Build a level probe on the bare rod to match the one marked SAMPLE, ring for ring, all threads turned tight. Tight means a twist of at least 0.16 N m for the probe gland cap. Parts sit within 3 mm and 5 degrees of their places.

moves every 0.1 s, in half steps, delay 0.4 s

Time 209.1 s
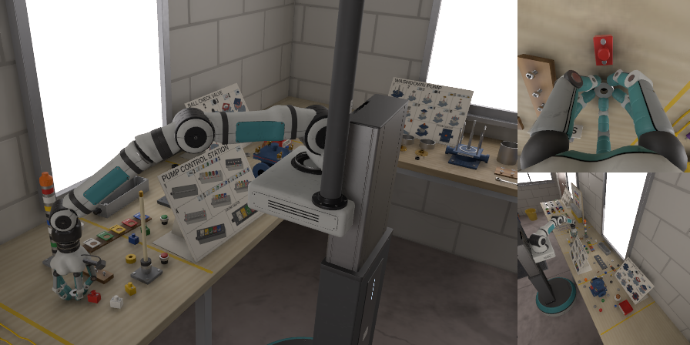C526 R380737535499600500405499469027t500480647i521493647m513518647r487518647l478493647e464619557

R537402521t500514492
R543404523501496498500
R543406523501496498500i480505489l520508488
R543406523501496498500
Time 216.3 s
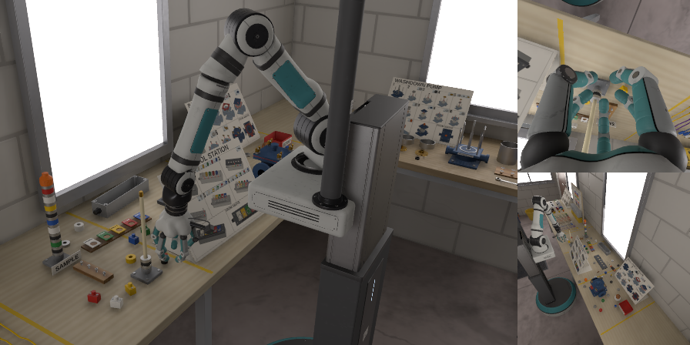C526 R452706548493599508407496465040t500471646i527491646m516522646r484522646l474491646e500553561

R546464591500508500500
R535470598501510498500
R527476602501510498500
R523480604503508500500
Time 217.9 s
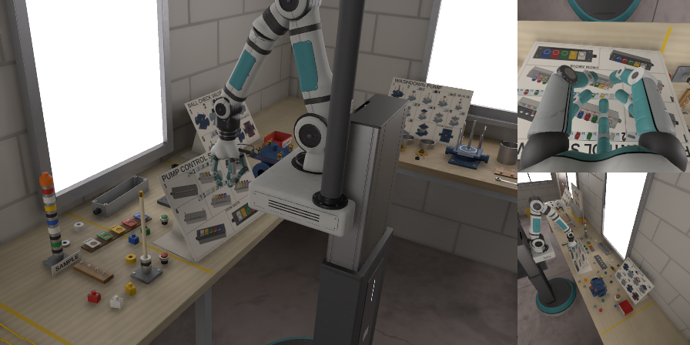C526 R486687627500600499400500490041t500472646i527491647m517523647r483523647l473491647e531539594

R582502574502508497500
R584504571502510497500
R586504569501510498500
R586504569501508498500
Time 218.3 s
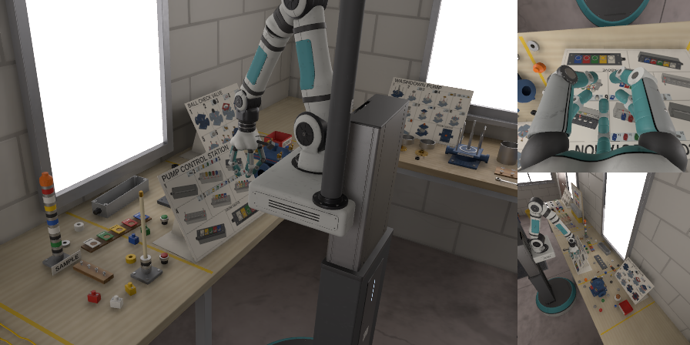C526 R501687644499600499400499497041t500472646i527491647m517523647r483523647l473491647e535539600

R587504567501508498500
R587504567501508498500
R587504567502510497500
R586504569502510497500
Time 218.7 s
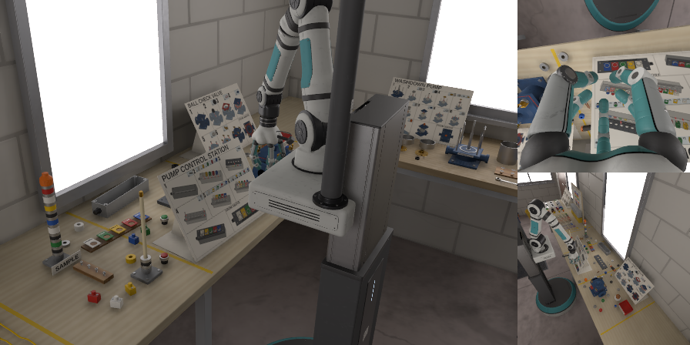C526 R520688659499600499400499504041t500472646i527491647m517523647r483523647l473491647e540540607

R586504569501508498500
R586504569501508498500
R586504569500508497500
R584502568500510497500
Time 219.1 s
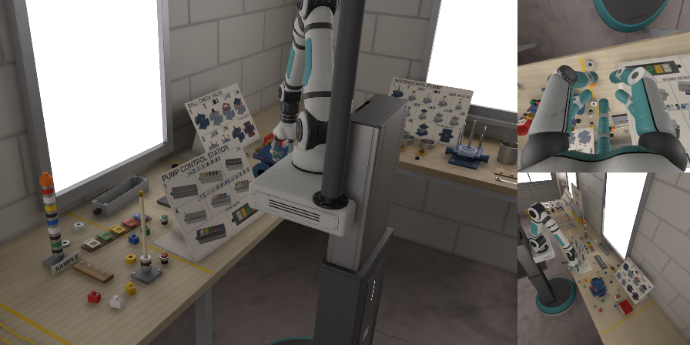C526 R538689673500600500401500511041t500472646i527491647m517523647r483523647l473491647e545543615

R584502565501510498500
R584502565501508498500
R583504567501508498500
R578502563501506498500
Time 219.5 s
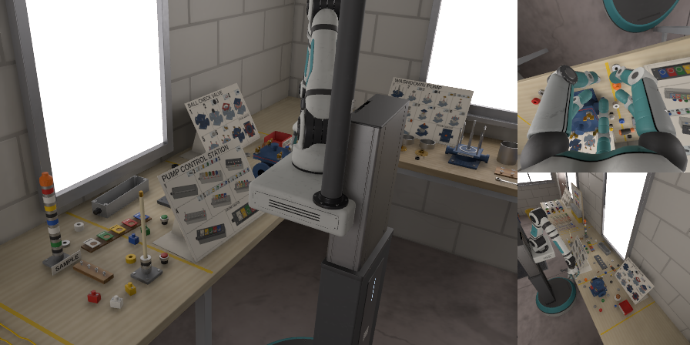C526 R557690688500600499402500517041t500472646i527491647m517523647r483523647l473491647e553548625

R570502554501504498500
R543500533
R514498511
hold
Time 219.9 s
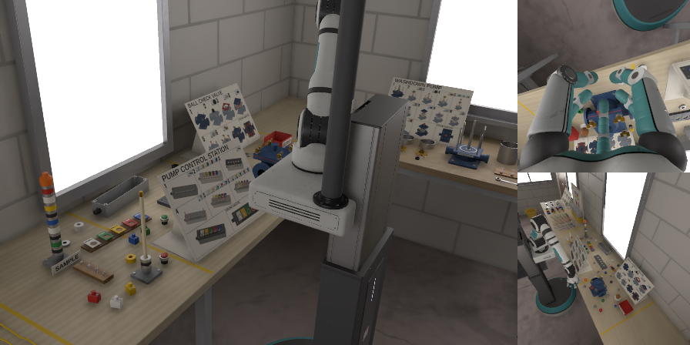C526 R575691703500600499403500523041t500472646i527491647m517523647r483523647l473491647e560555634

hold
hold
hold
hold
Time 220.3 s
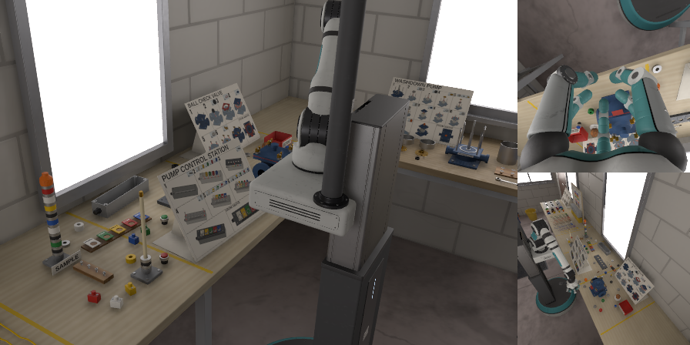C526 R580691707500600500403500524041t500472646i527491647m517523647r483523647l473491647e563557636

R497498498
hold
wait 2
B502498500
B508490499
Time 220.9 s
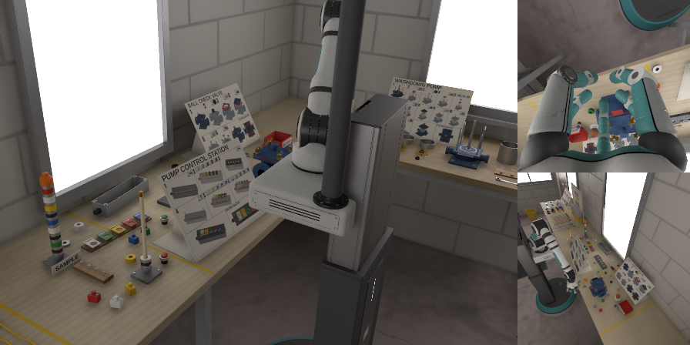C526 R580691707501600500403501524041t500472646i527491647m517523647r483523647l473491647e563557636

R498500499 B518479498
B527468498
B534461498
B536458497
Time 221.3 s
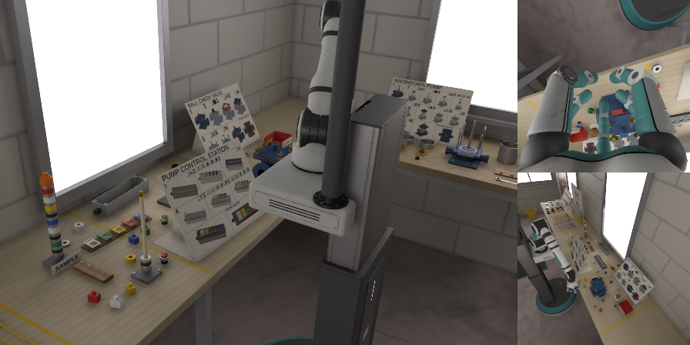C526 R580690709501600500403501524041t500472646i527491647m517523647r483523647l473491647e562557638

B534460497
B529466497
B521476498
B511488499
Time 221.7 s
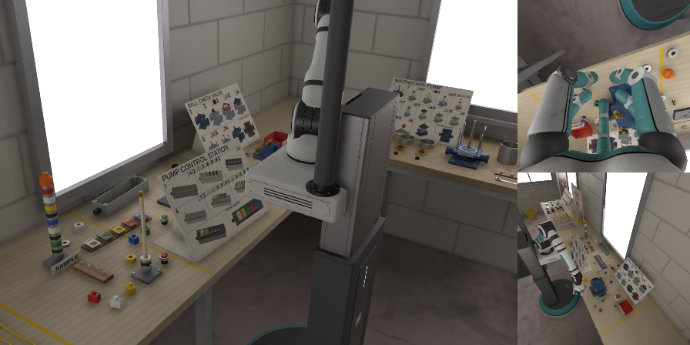C526 R577691730501600500403501524041t500472646i527491647m517523647r483523647l473491647e559557659

B506495500
B512495500
B525489500
B537483500
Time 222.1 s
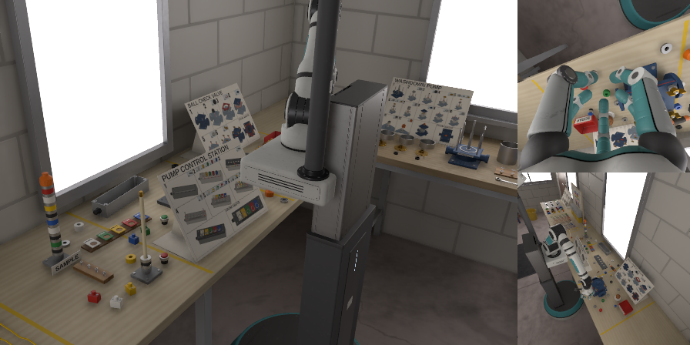C526 R575691745501600499403501525041t500472646i527491647m517523647r483523647l473491647e557557673

B544479500
B547477500
B546478499
B541481499
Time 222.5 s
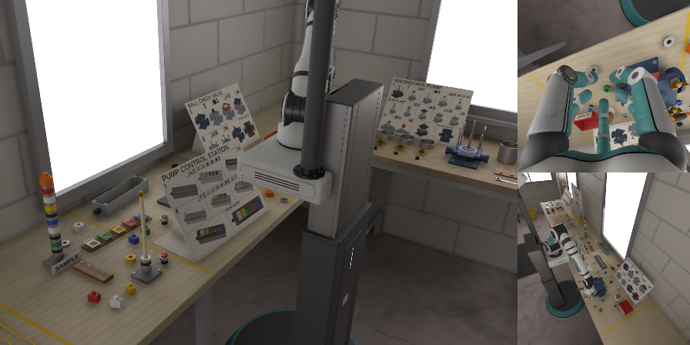C526 R569690752500600500403500525041t500472646i527491647m517523647r483523647l473491647e551557682

B532485500
B520490500
B508496500
hold
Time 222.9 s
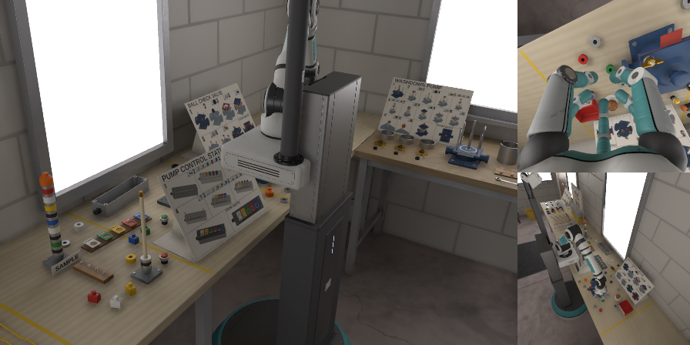C526 R557691771501600499403501525041t500472646i527491647m517523647r483523647l473491647e539557700

hold
hold
hold
hold
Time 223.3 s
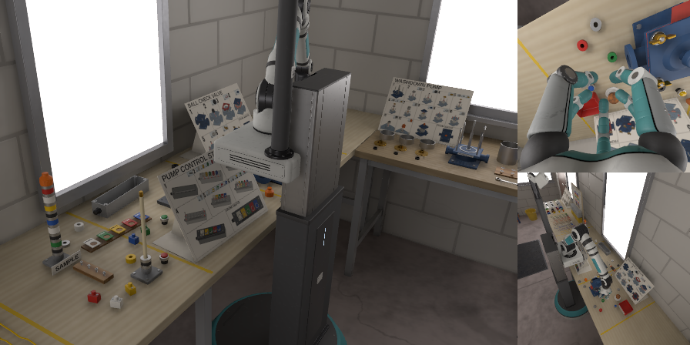C526 R554691775501600500403501525041t500472646i527491647m517523647r483523647l473491647e535557704

hold
hold
R495530504t500498501i502499500m501502500r499501500l499499500
R489564511t500495501i505498500m503504500r497504500l495498500
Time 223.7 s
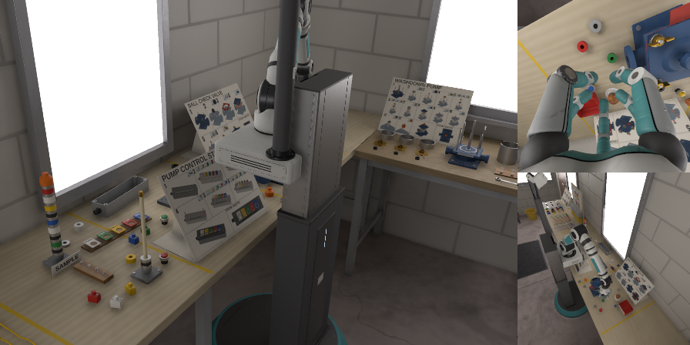C526 R553691775501600500403501525041t500472646i527491647m517523647r483523647l473491647e535557705

R484586518t500491500i508497500m505507500r495507500l492497500
R484590521502500501500i507498500
R487580517
R489560511
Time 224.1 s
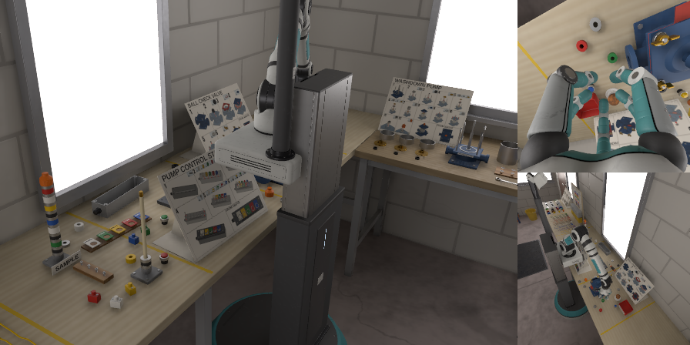C526 R552698777501600500403501525044t500470647i528491647m518524647r483524647l472491647e536561709

R494532505l499500500
hold
hold
hold
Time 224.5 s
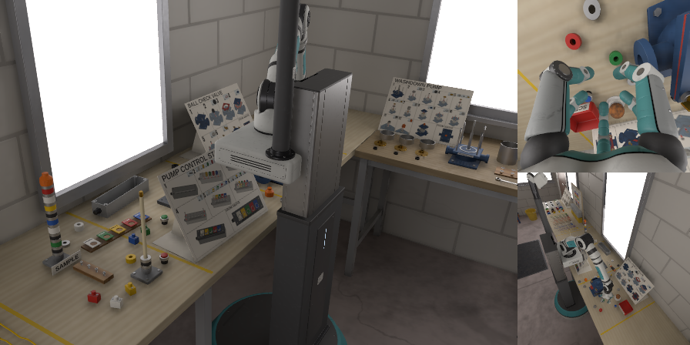C526 R549715781500600500403500525058t500463646i535489647m522530647r478530647l465488647e536572719

R500498497
hold
R500498497
R499498494
hold
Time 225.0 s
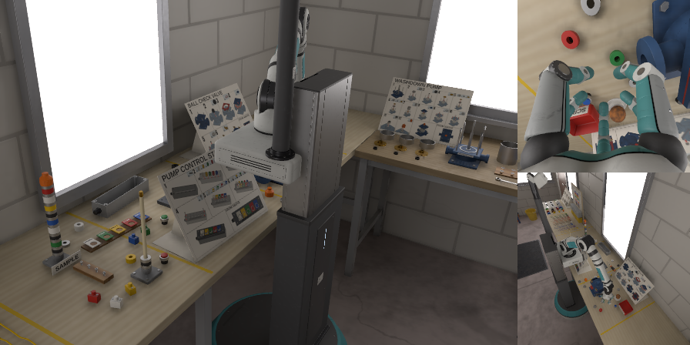C526 R549716781500600500403500525058t500463646i535489647m522530647r478530647l465488647e536573720

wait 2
R508510493495498504500
R513526487488498509500
R515538484485498509500
R510542480487498507500
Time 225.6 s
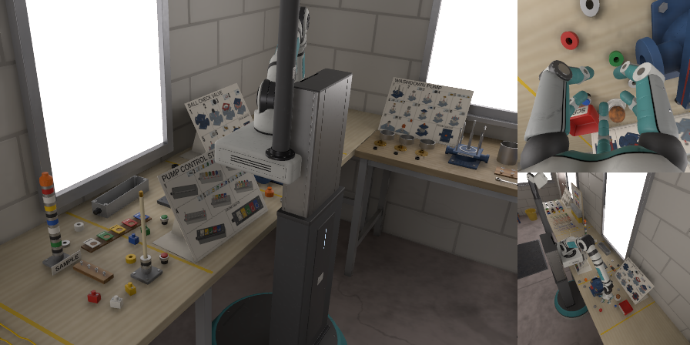C526 R549716781500600500403500525058t500463646i535489647m522530647r478530647l465488647e536573720

R503544482
R497542485
R493538487500500500500
R495534491
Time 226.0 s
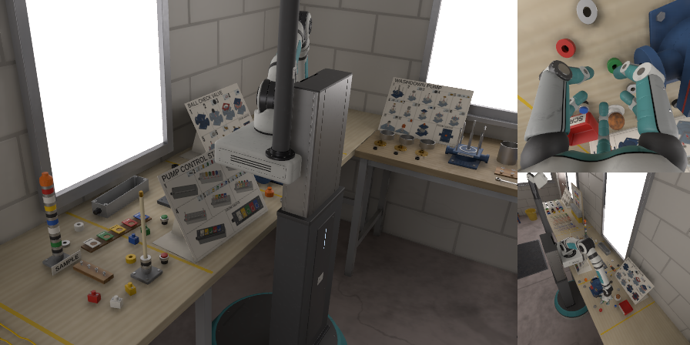C526 R552723778495600492403497524058t500463646i535489647m522530647r478530647l465488647e540581724

R498528493
R500518500
R507508511
R512502520
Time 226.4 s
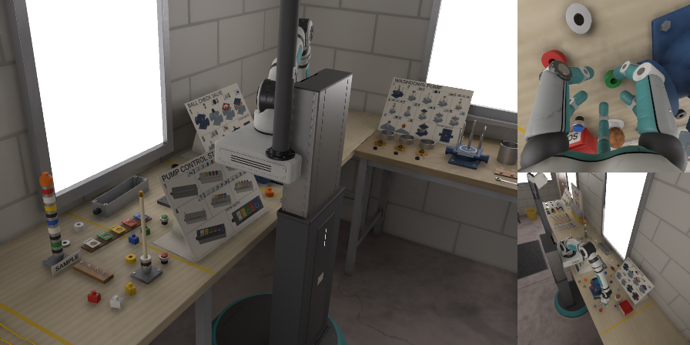C526 R551732775494599489403496524058t500463646i535489647m522530647r478530647l465488647e541586726

R516500522
R516498522
R509496515
R500498500501500498500t500501500i497501500m498498500r502498500l502501500
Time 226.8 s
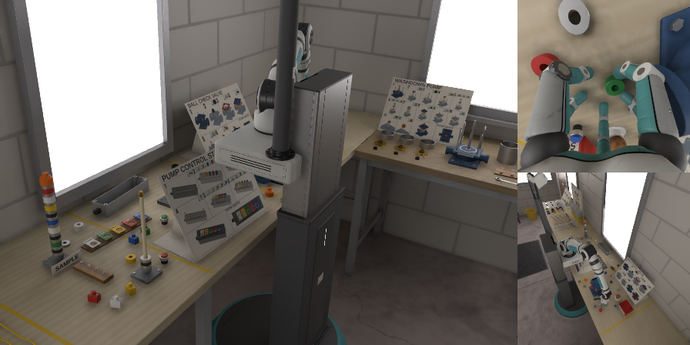C526 R552736777494599490403496524058t500463646i535489647m522530647r478530647l465488647e542590728

R488504480511500493500t500505500i494502500m496495500r503495500l505502500
R480506467520500488500r503495500
R484506472517500491500t500505500i494502500m497495500r503495500l505501500
R494504488t500505500i494502500m497495500r504495500l505501500
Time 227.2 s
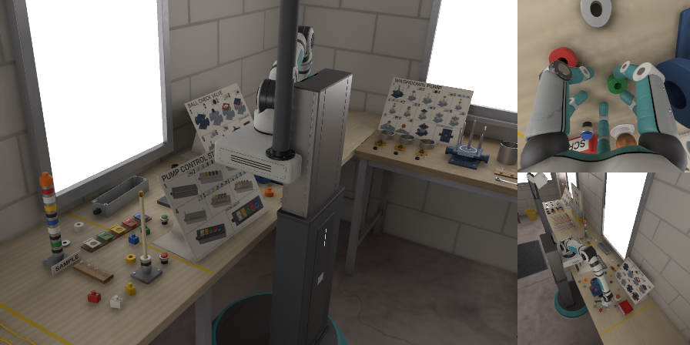C526 R555736781494599490403496524058t500463646i535489647m522530647r478530647l465489647e542591728

Rt500505500i494502500m497495500r504495500l505501500
R500504500t500505500i494502500m496495500r504495500l505502500
Rt500505500i494502500m496495500r504495500l505502500
Rt500505500i494502500m496495500r504495500l505502500
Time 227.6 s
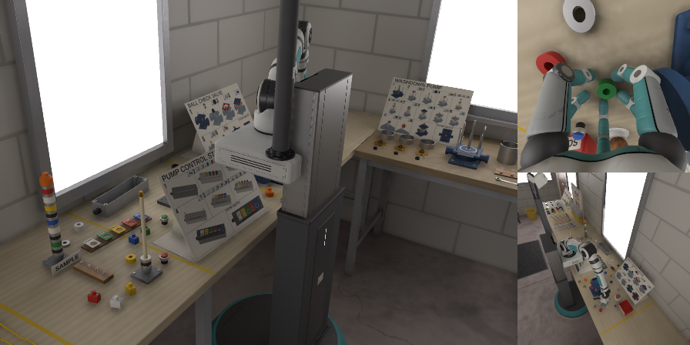C526 R552737776500600500403500524046t500468646i529491647m518525647r482525647l470490647e540586727

Rt500505500i494502500m496495500r504495500l505502500
Rt500505500i494502499m496495499r504495499l505502499
Rt500505500i499500499m499499499r501499499l501500499
Rt500503498i494502497m496495497r504494497l506502497
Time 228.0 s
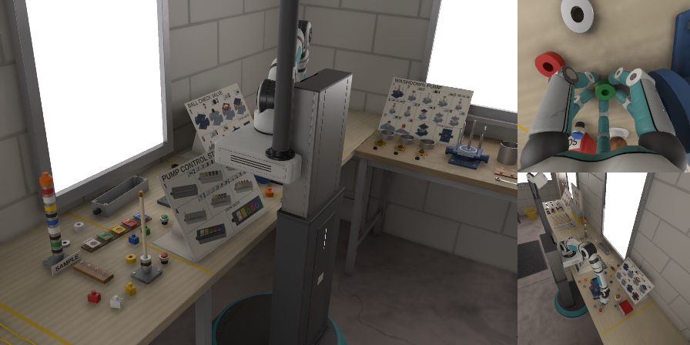C526 R552737776500600500403500524033t500474646i523493647m514519647r486519647l475492647e540586727

Rt500509495i485505492m491487492r509487492l515505493
Rt500514492i478507487m486481487r514480487l522507488
R500498497t500515492i477507486m485481486r514480486l523507487
R501478496
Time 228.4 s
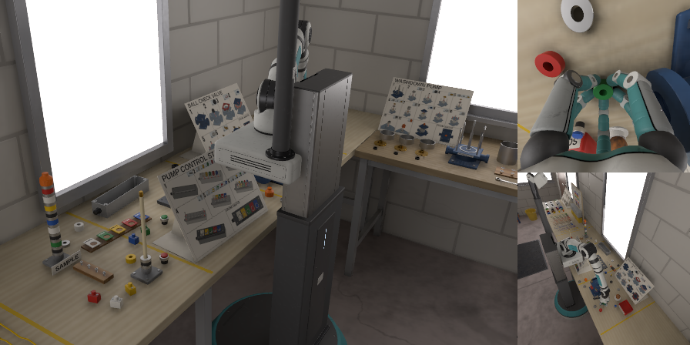C526 R552737776500600500403500524026t500478647i520494647m513517647r488517647l478493647e540586727

R500452497l522508487
R493420492500496500500t500515492
R485402483500492500500
R472398474500490500500
R463408466498488499500
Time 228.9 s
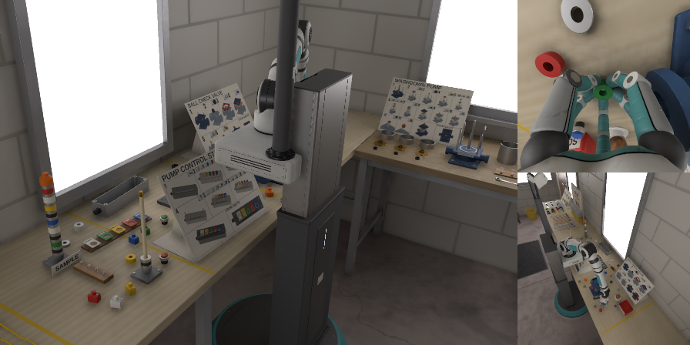C526 R552734776500600500403500524024t500479646i519494646m512515646r488515646l479493646e539582725

R474444478
R492482491
R500500497499498502500
R500500500r515482487
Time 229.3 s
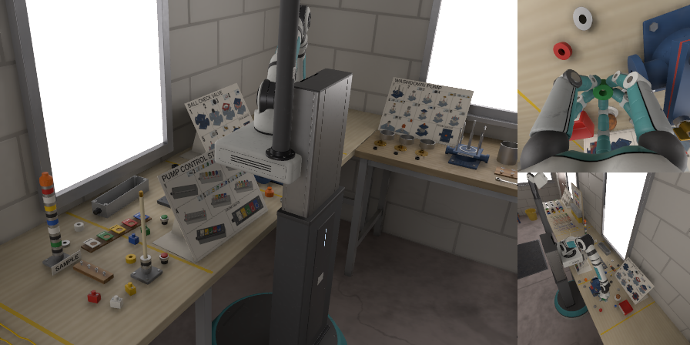C526 R547714772500600500402500518024t500479646i519494646m512515646r488515646l479493646e534565714

hold
R498496496
R485482486500498500500
R472466478500496500500
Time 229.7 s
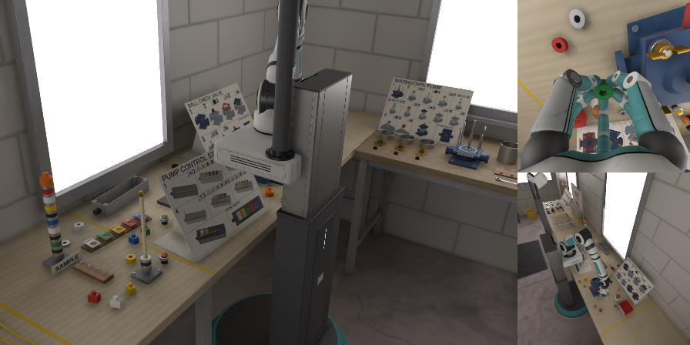C526 R545710770500600500401500515024t500479646i519494646m512515646r488515646l479493646e534564712

R467458474500494500500
R465456470500492500500
R451452459500490500500
R432446447500486500500
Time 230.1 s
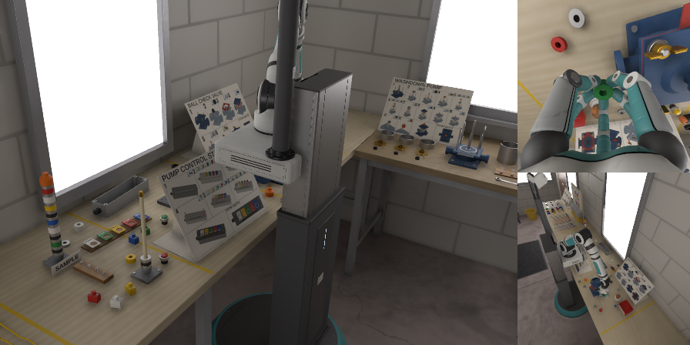C526 R543707769500600500401500514024t500479646i519494646m512515646r488516647l479493646e532561709

R423446440500484500500
R419450437500486500500t500515491i478506487m485483487r515482486l521509487
R419456435499486502500
R416460435499484502500
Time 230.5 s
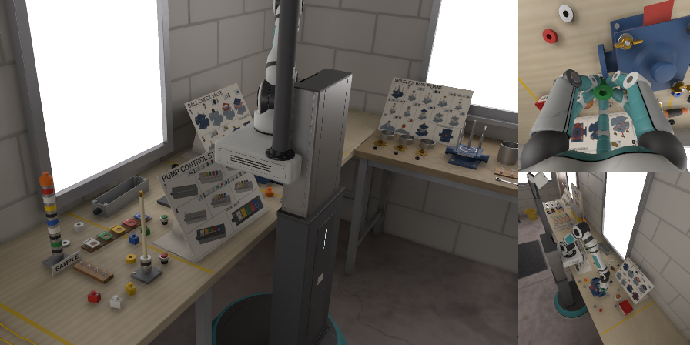C526 R533697761500600500400500507024t500479646i519494646m512515646r488516647l479493646e526551699

R416464435499486502500
R416468435499486502500
R415470434499484502500
R415472434499484502500
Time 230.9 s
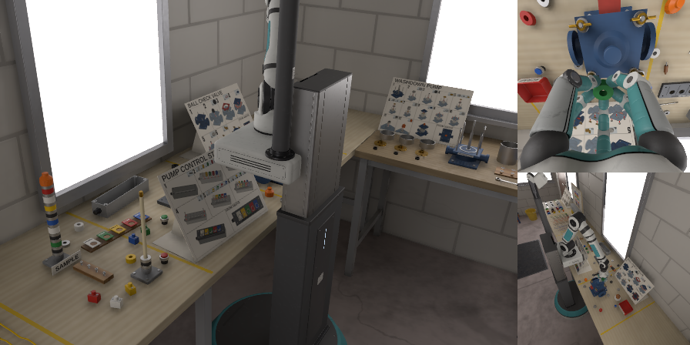C526 R516687748501600500400501496024t500479646i519494646m512515646r489516647l479494646e518543683

R416472432499486502500
R417474431499486502500
R420474427499486502500
R421474426499486502500
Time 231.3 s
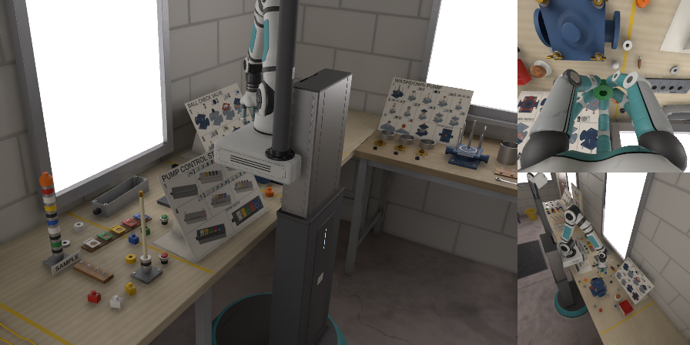C526 R497680733501600500401501484024t500479646i519494646m512515646r489516647l479494646e515539669

R423474423499484502500
R426476422499484502500i477505487l522507487
R430476418499486502500
R432476414499486502500
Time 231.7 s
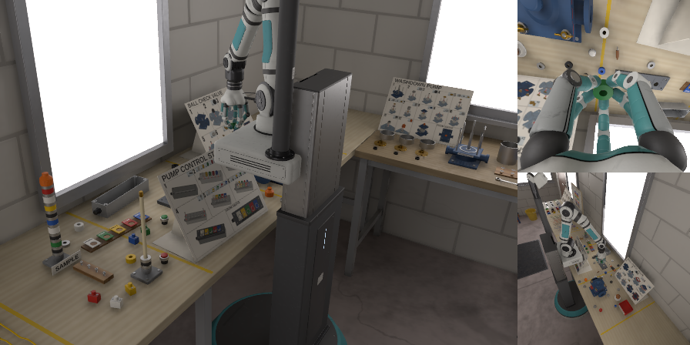C526 R479675718501600501403501474024t500479646i519494646m512515646r489516647l479494646e515537658

R437478411496486502500
R441480409496484502500
R447480406499484502500
R453482400499486502500
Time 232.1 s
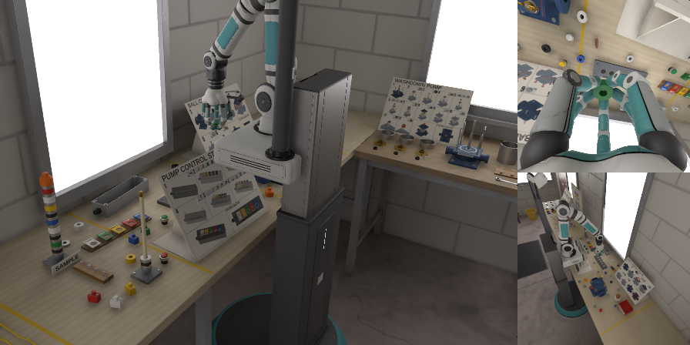C526 R463669700501600501407501463024t500479646i519494646m512515646r489516647l479493646e519536651

R463484398497486500500
R468486397497486500500
R474488394497484500500
R478490392497484500500
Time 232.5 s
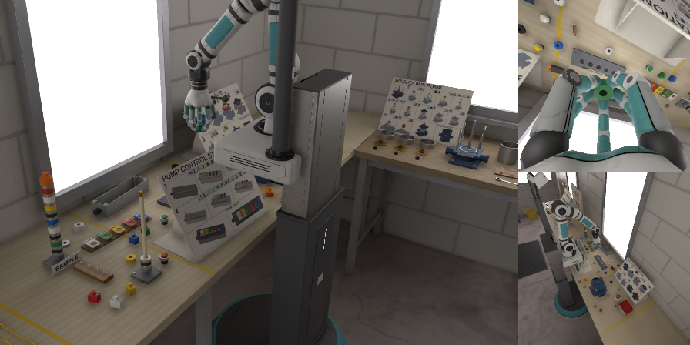C526 R451665679500600501412501453024t500479646i519494646m512515646r489516647l479493646e522536649

R481490391496486502500
R479490390496486502500
R479490390497484500500
R478490392498486499500m484484487
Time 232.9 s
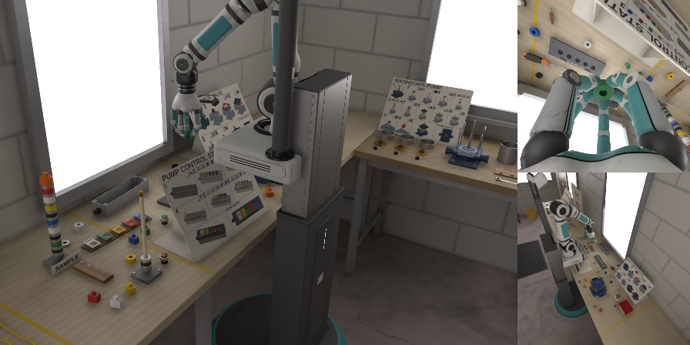C526 R444663656501600501418501443024t500479646i519494646m512515646r489516647l479493646e523536649

R479488393497486500500
R478490392497484500500
R479490390497484500500
R479490390497486500500
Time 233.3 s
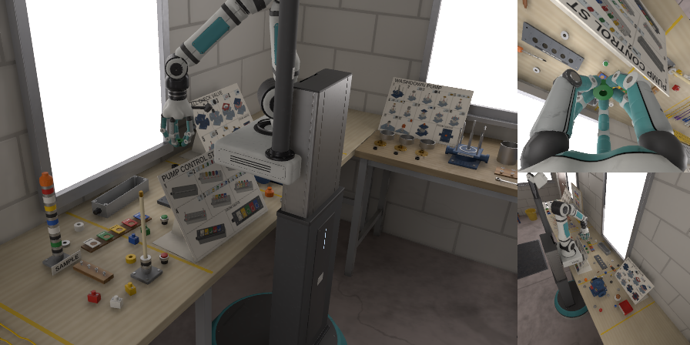C526 R440661632500600501425501434024t500479646i519494646m512515646r489516647l479493646e518536648

R478490392497486500500
R476490390499486502500
R476490390499486502500
R478490392498484499500
